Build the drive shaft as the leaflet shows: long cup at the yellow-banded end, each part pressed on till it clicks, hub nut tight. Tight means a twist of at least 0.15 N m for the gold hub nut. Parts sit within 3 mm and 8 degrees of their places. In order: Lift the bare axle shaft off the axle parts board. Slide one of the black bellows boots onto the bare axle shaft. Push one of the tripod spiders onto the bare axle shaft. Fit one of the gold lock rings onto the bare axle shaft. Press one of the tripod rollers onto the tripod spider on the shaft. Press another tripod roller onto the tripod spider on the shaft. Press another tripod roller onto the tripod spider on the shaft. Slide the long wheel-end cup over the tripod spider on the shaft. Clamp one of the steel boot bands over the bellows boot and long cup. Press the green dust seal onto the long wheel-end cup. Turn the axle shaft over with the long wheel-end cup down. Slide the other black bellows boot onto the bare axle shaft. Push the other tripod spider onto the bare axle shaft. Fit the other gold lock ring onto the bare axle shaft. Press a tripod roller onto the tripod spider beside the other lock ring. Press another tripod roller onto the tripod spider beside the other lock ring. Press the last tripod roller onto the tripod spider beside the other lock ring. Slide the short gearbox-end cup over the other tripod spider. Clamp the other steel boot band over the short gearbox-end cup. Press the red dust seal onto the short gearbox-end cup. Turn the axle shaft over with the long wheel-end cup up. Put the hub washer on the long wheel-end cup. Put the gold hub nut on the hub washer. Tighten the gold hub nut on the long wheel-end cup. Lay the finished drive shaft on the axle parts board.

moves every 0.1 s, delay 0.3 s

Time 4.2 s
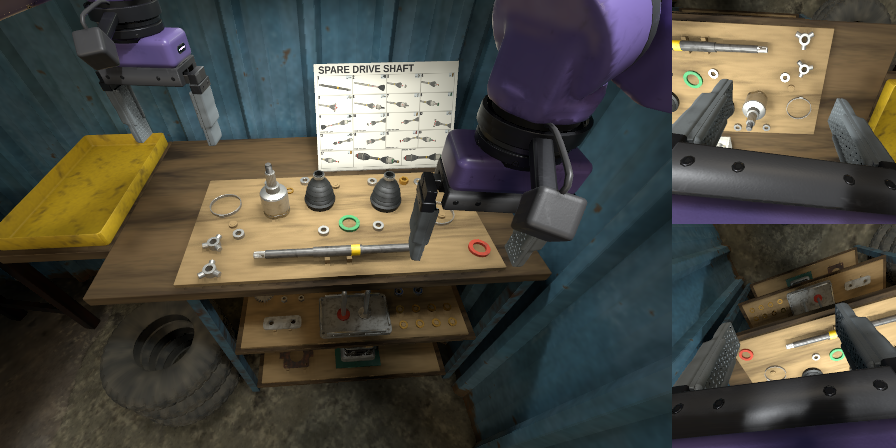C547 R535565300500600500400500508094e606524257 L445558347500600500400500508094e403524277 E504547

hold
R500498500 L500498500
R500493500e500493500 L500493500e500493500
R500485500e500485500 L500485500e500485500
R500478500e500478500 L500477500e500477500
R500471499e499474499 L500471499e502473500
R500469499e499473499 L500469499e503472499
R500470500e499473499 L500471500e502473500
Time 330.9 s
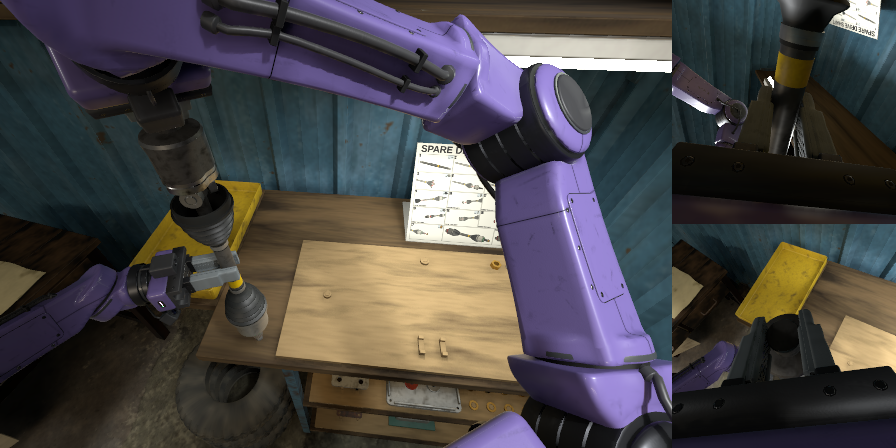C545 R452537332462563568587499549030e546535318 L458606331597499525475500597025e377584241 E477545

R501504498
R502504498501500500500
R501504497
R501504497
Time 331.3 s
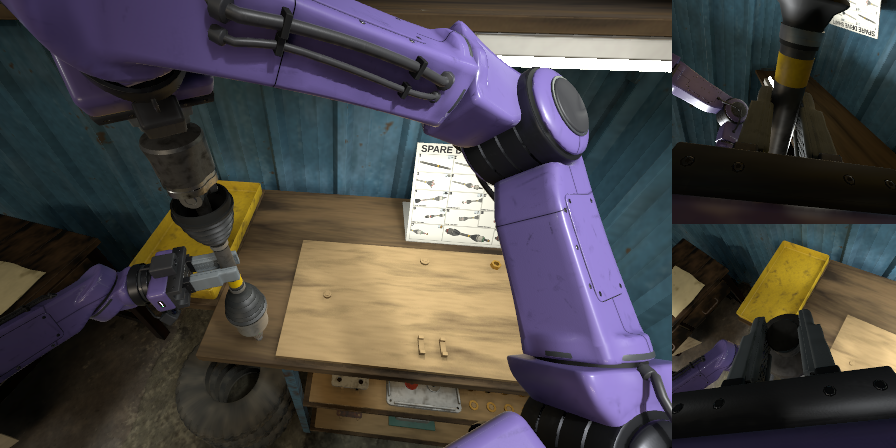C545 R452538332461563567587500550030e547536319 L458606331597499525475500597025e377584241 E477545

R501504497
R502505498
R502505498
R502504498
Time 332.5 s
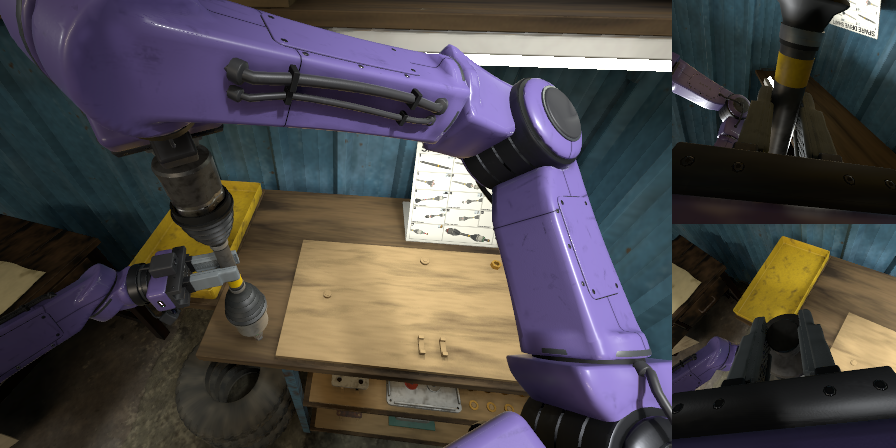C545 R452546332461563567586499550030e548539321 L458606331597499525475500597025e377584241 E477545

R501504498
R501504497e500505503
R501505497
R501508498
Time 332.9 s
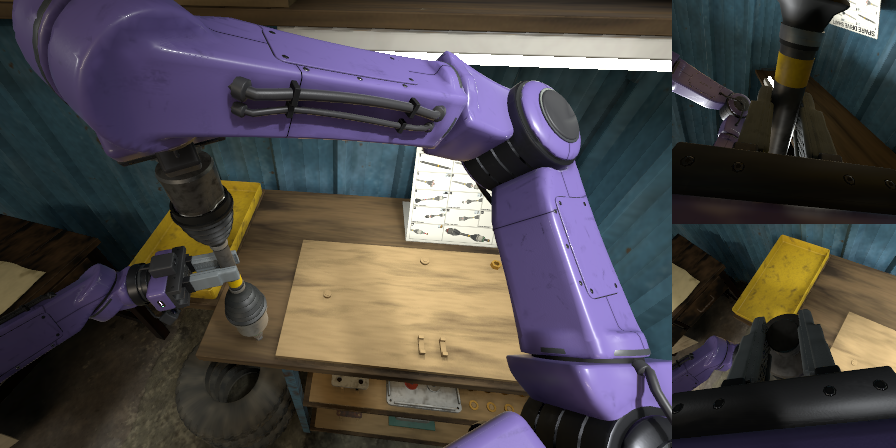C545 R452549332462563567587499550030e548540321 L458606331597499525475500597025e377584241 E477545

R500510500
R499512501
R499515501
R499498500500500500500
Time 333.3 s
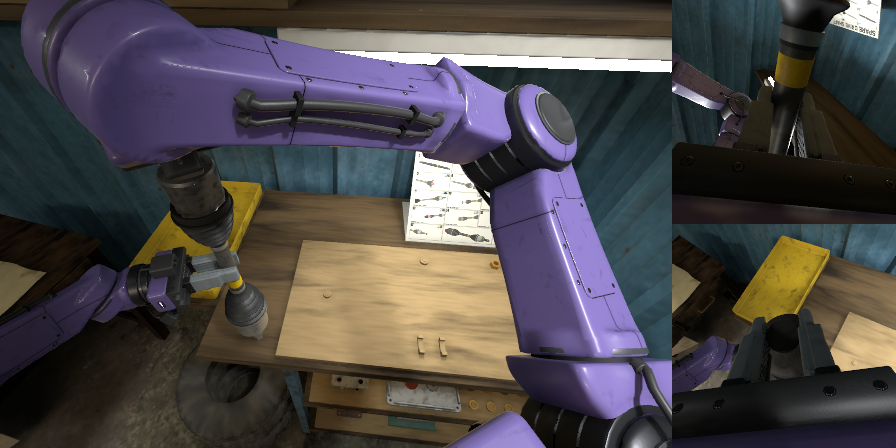C545 R452549332461562568587499550030e548541322 L458606331597499525475499597025e376584242 E477545

R498498501499500499500 L499499502
R498498502
hold
hold
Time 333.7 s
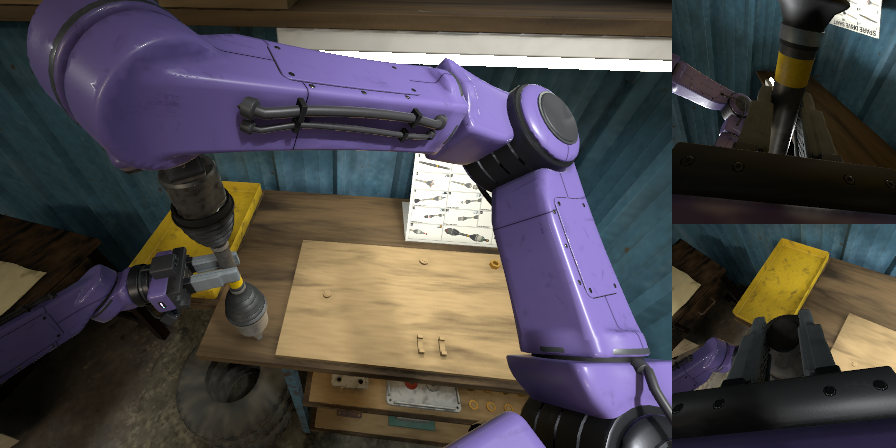C545 R452549332461561569587499550030e548541323 L458606331597499525475499597025e376584242 E477545

hold
R501497498500500500500
R501497499
hold
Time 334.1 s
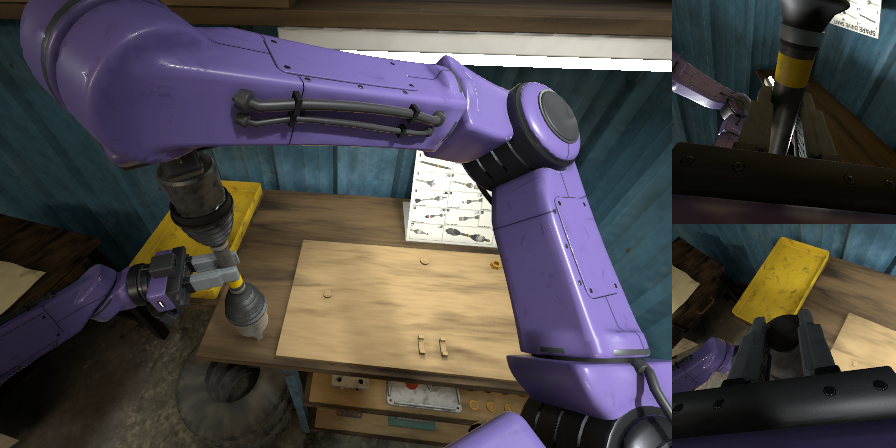C545 R452549332461562569587499550030e548541322 L458606331597499524476499597025e377584241 E477545

hold
hold
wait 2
R501497498
hold
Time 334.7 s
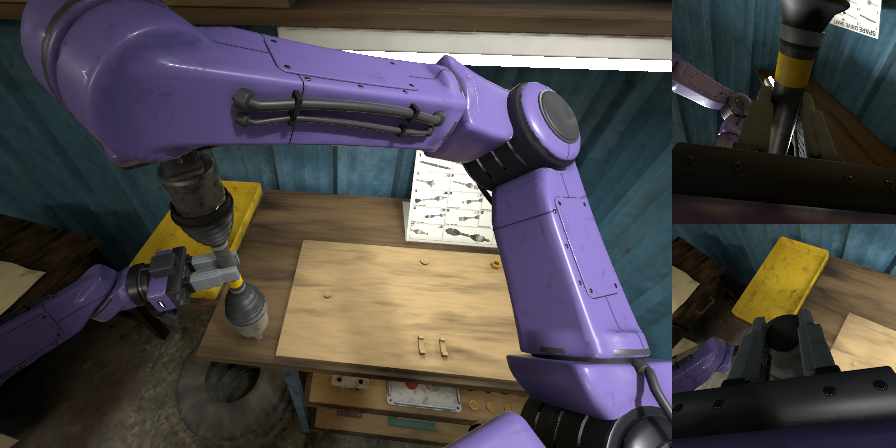C545 R452549332462562568587499550030e548541322 L458606331597499524476500597025e377584241 E477545

R501499498500500500520
hold
hold
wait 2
R501497498
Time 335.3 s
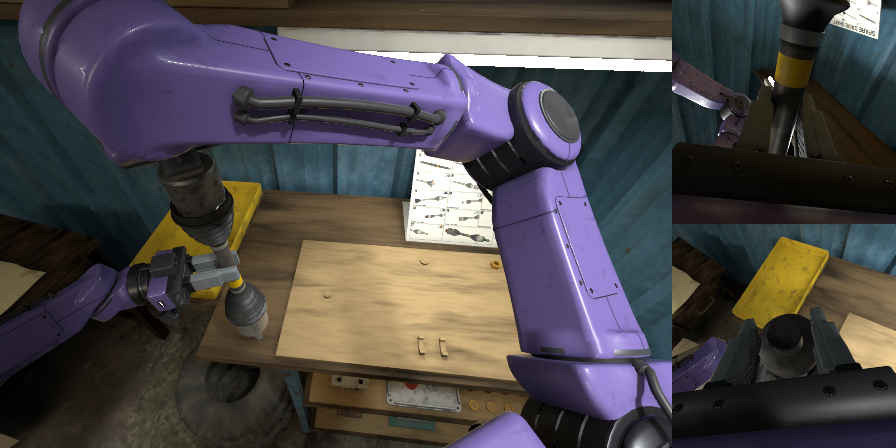C545 R452549332462562568587499549050e548540322 L458606331597499524476500597025e377584241 E477545

R502491495499499499500
R505478489
R509466484e502482489
R513455481502501502500e505477485
R518450482505502505540e511477485
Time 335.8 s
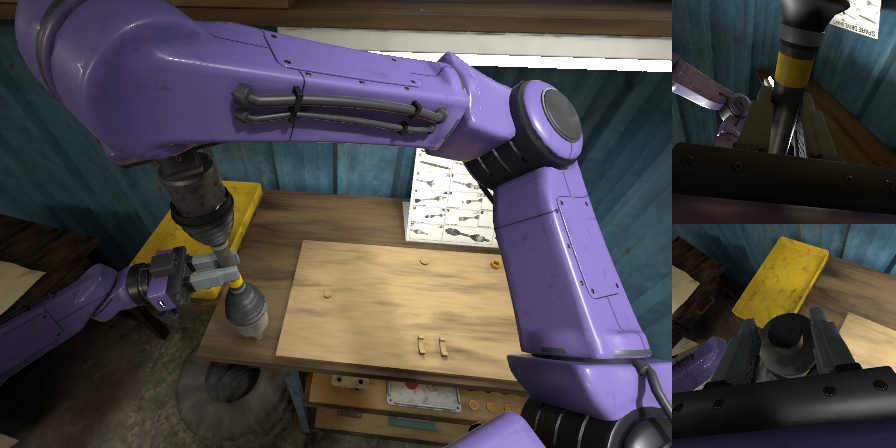C545 R452548332462562568587499550050e549540321 L458606331597499524476500597025e377584241 E477545

R528447488511505511540e522480486
R537451498516509516536e532487490
R541472514517516519500e536496496
R540497529514521518500e533503500
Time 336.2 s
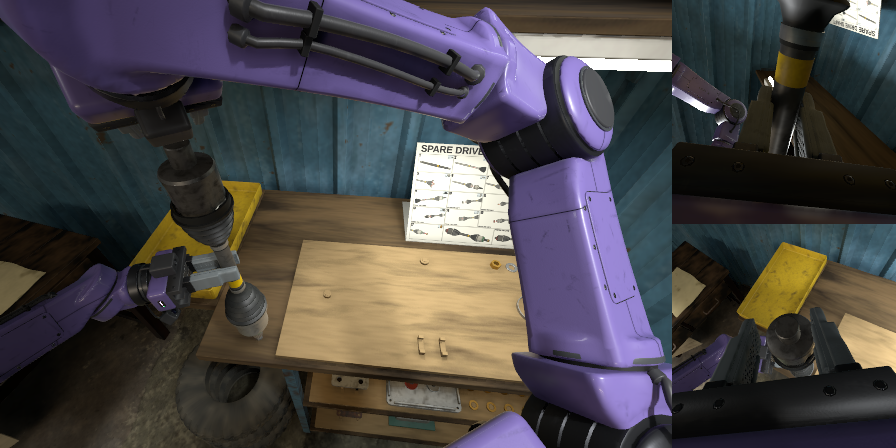C545 R455537327461562568587500550050e550533317 L458606331597499525475500597025e377584241 E477545

R533525542509523513500e525510505
R527545548503522508500e517515509
R523557550499521504500e512518511
R525561548497520502500e510519511
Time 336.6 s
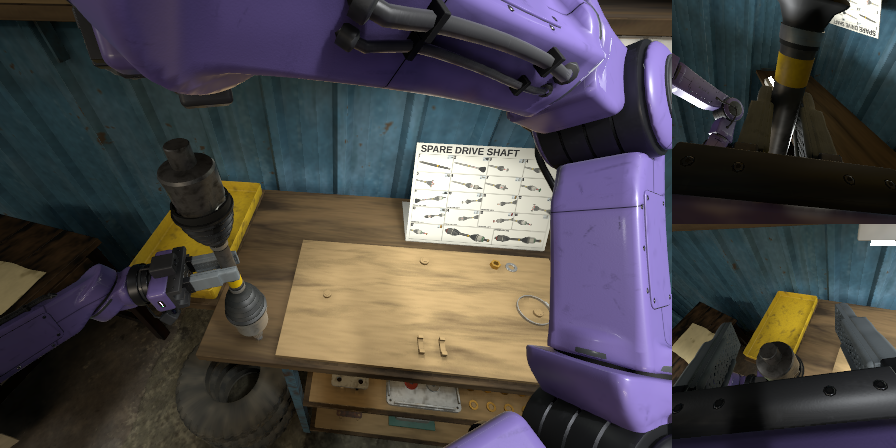C545 R467522328461541583592509539094e561530315 L458606331597499524475499597025e376584242 E477545

R529563545496519500500e510520511
R533562543496518499500e512521511
R537561541496517499500e514523510
R540561538496516498500e517524508
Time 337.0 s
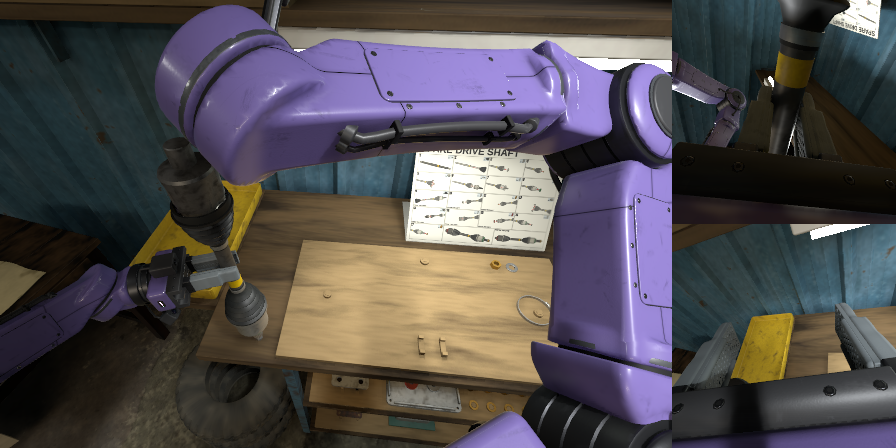C545 R479540346483534592598518511094e567536318 L458606331597498525475500597025e377584241 E477545

R544560534495516498500e519524506
R548558530495516498500e521524504
R552556527496516498500e524524502
R555556524496516498500e526525500
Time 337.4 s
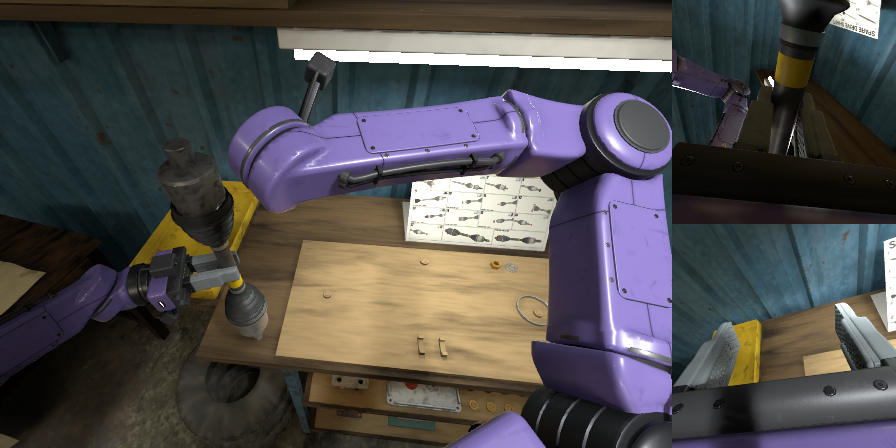C545 R491562361503539592598517490094e572544322 L458606331597499525475500597025e377584241 E477545

R558555520496516498500e529524497
R560553516496515498500e528526495
R563551511496515498500e532525491
R565549507496515499500e532525488
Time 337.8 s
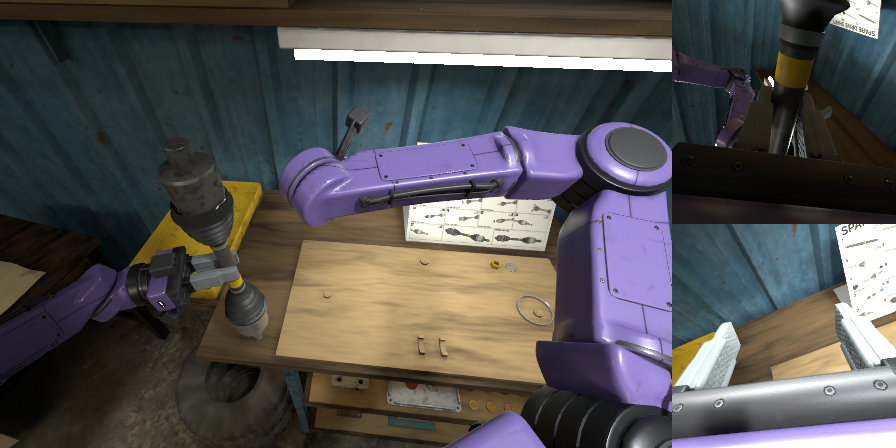C545 R509582371521543588594513470094e581553323 L458606331597499525475500597025e377584241 E477545

R566548504496515499500e533523485
R567547500496514499500e534523481
R567546494496514499500e533522478
R568545488496514499500
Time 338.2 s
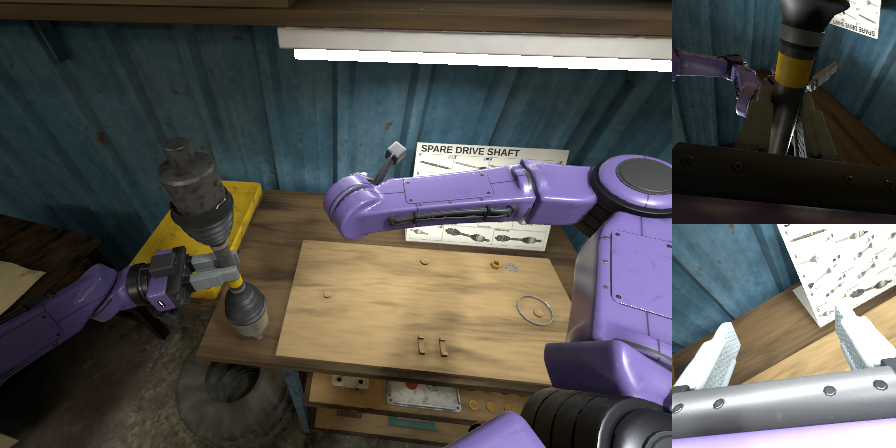C545 R527599376536546581589510455094e592562320 L458606331597499525475500597025e377584241 E477545

R568542483497514499500
R568541480496514499500
R568541476496514500500
R567540473496515500500
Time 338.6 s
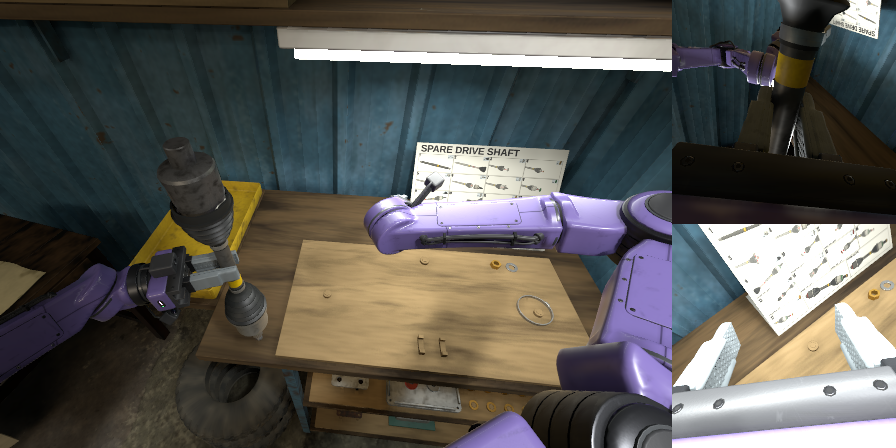C545 R554617375551550570578507438094e604570312 L458606331597499525475500597025e377584241 E477545

R565538466497515501500
R562536460497515501500
R559534454497514502500e523512451
R557533452497514502500e520508449
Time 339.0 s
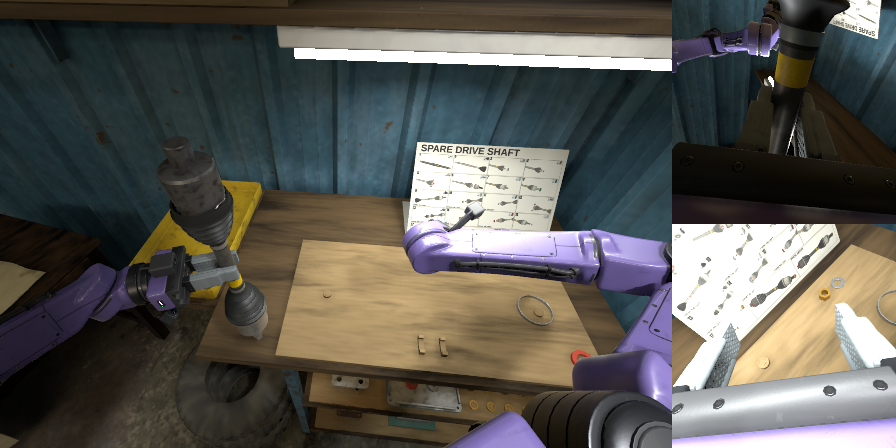C545 R575630369561553560568504427094e615576299 L458606331597499525475500597025e377584241 E477545

R555533452497514502500e516505451
R551534458497513501500e511505459
R541535471498509501500e506503474
R530534484499505500500e502499492
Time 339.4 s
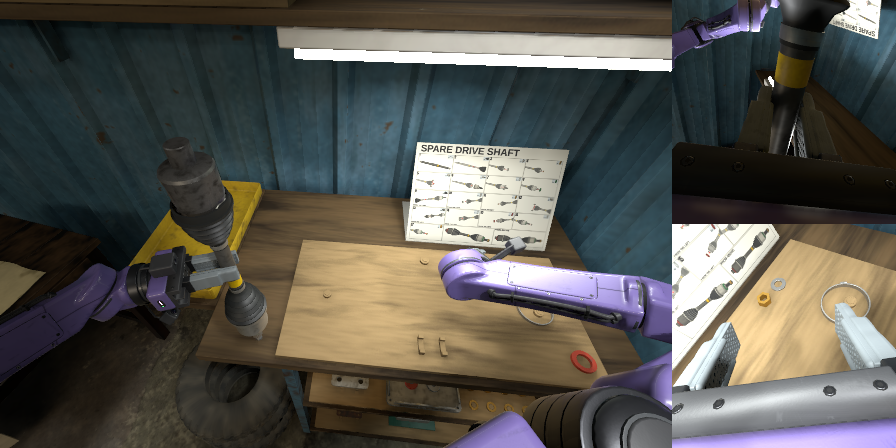C545 R599645353570556544553502415094e623581282 L458606331597499525475500597025e377584241 E477545

R517527493
R508517498500501500500
R503508500
hold
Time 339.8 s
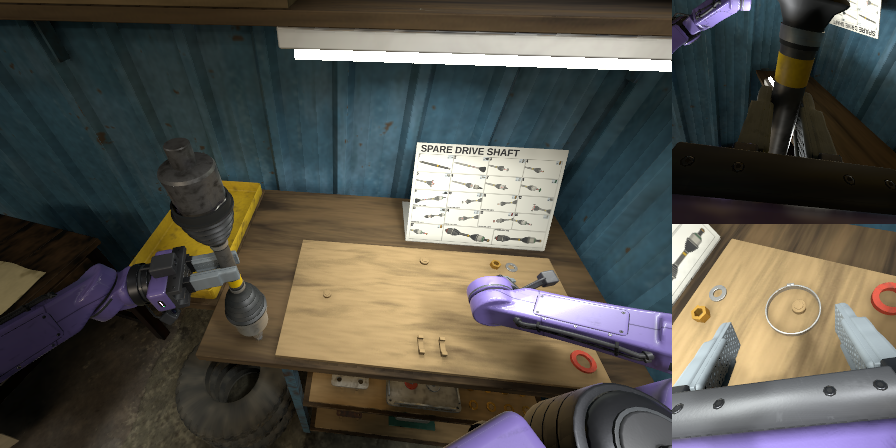C545 R613655342573558535543500410094e626583272 L458606331597499525475499597025e376584242 E477545

hold
hold
hold
hold
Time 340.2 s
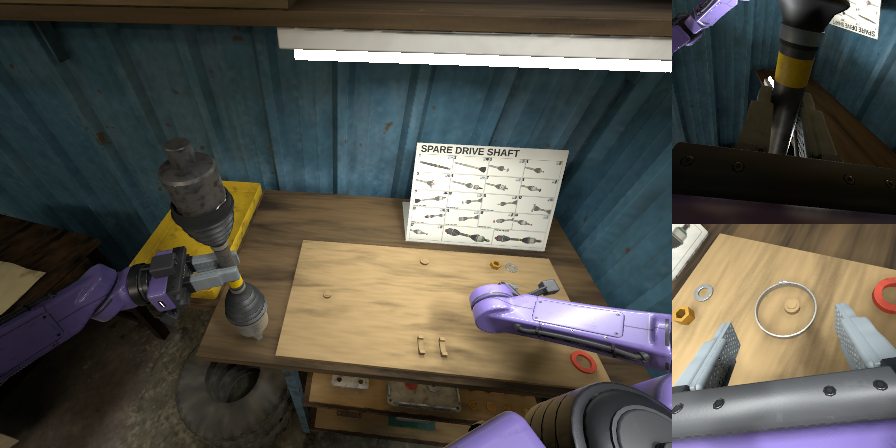C545 R617662341574558534541500409094e626582274 L458606331597499525475500597025e377584241 E477545

hold
R499500501
hold
R499500501
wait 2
R502501501
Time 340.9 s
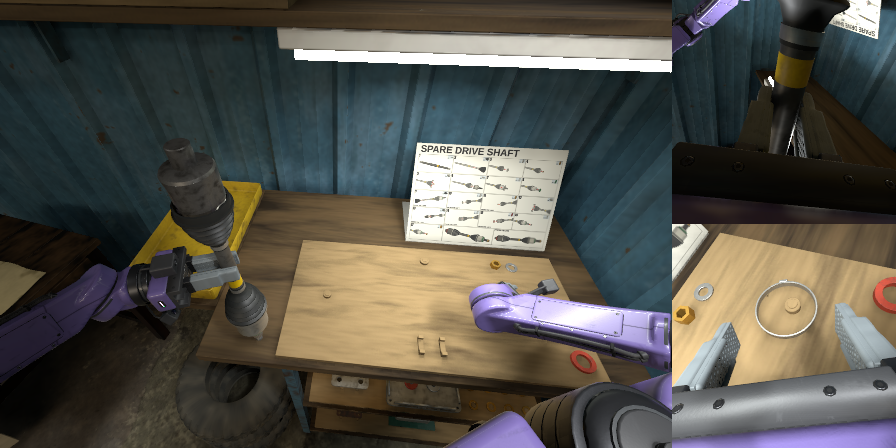C545 R617662341574558534541500409094e626582274 L458606331597499525475500597025e377584241 E477545

R506504502
R514510506
R521516509
R525519511500501499500
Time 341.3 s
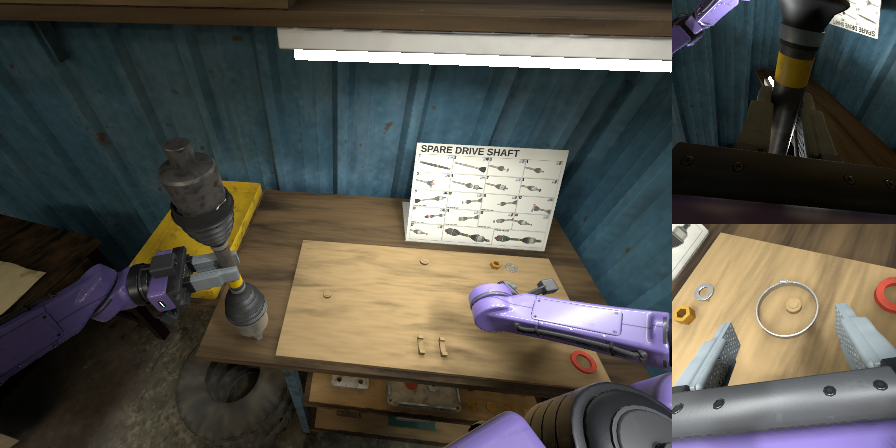C545 R617662342574558534541500409094e626582274 L458606331597499525475500597025e377584241 E477545

R525518511
R521515509
R516511507
R510507504
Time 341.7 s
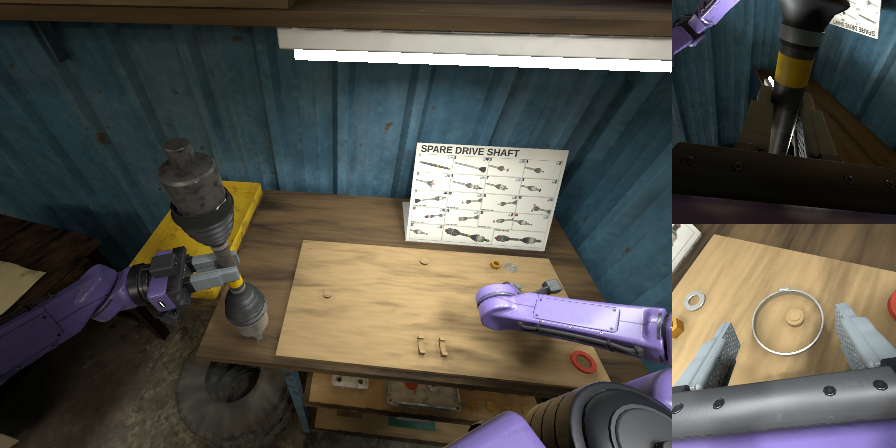C545 R624667345575558533541500409094e625582277 L458606331597499525475500597025e377584241 E477545

R506504502
hold
R501500500500500500460
R500500499500500500460
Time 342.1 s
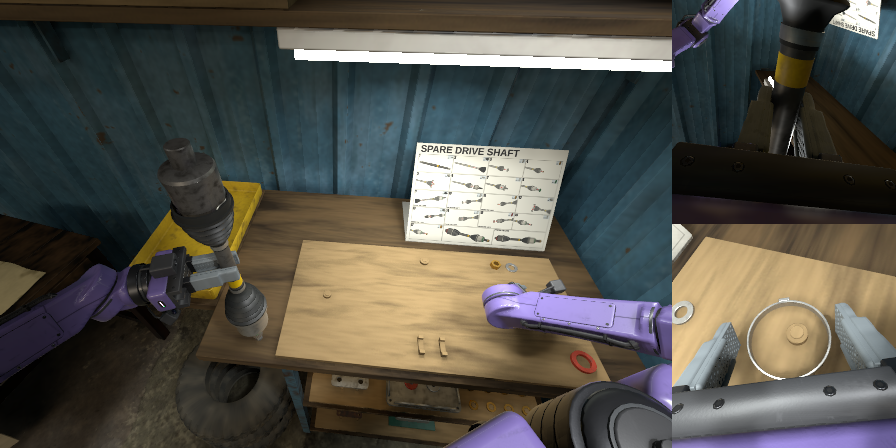C545 R629671347575558533540500408094e624582280 L458606331597499525475500597025e377584241 E477545

R500500499500500500460
R500500499500500500490
R500499500500500500490
R500496500500500500490
R500490500
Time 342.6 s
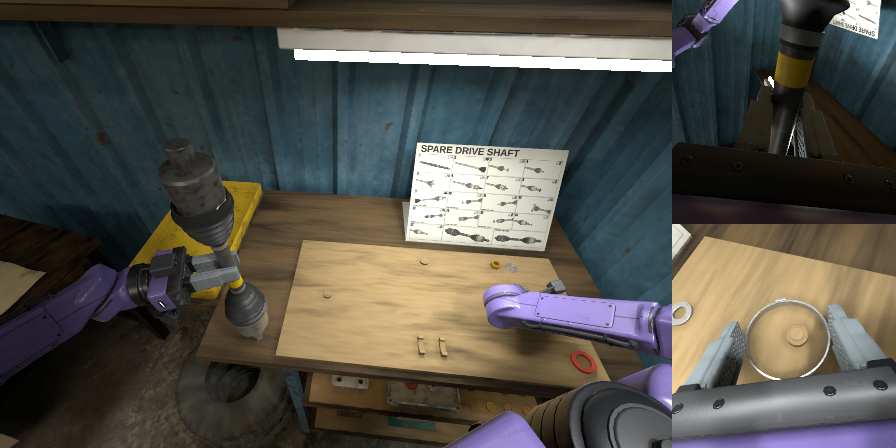C545 R630672347575558533540500409081e624582280 L458606331597499525475500597025e377584241 E477545

R499478500500499500500
R495466502500498500500
R484456507500493501500
R472449512500488502500
R460445518500483502500
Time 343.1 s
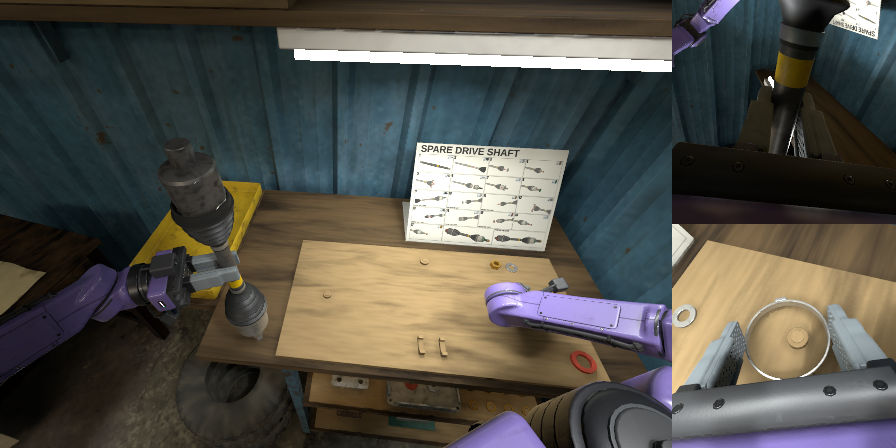C545 R630669347575558533541500409080e625582277 L458606331597499525475500597025e377584241 E477545

R451443522500480503500
R446443524500478503500
R444443524500477503500
R443444522499477503500
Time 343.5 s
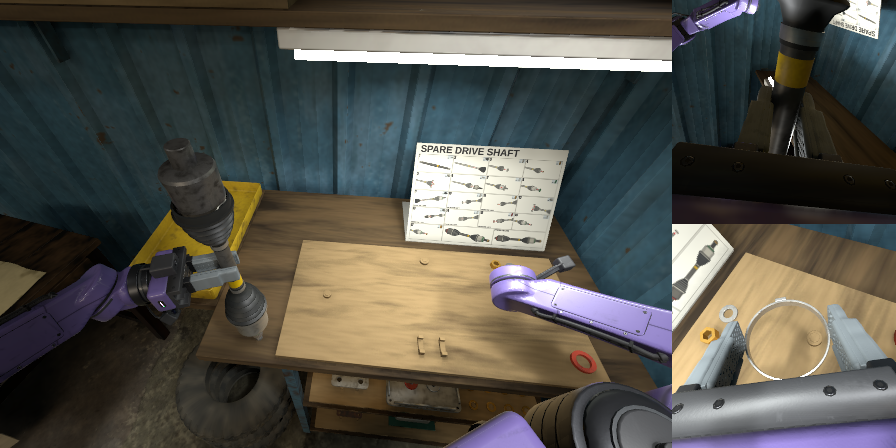C545 R621652351569560541551500414081e627582267 L458606331597499525475500597025e377584242 E477545

R442444519499477503500
R440444516499477502500
R439445513499477502500
R439445512499477502500
